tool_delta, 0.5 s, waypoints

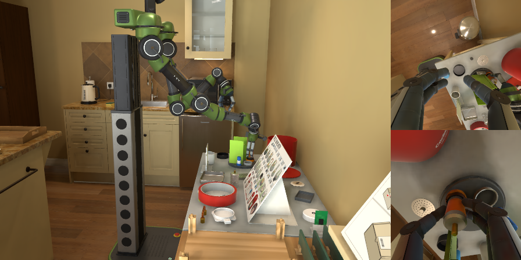R 339 594 1905, -8 99 8, -36 4 -93, 25, tips 0 -23 145, 12 19 146, -12 19 146. L 206 354 2124, 0 100 0, 86 0 -51, 27, tips 0 23 146, 12 -21 147, -12 -22 147. Base. Camera 656, 0 23 97, 100 -1 0

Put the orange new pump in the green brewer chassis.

R500500503500500500498t500499500i500501500m500501500 L500500500500500500499t500500500i500500500m500500500 B500500500
